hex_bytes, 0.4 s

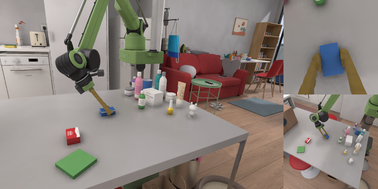R -143 303 673, 49 83 25, 45 0 -89, 39. Camera 328, 2 32 95, 100 -5 0

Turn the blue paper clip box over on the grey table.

8CD85F7317B464588EA50
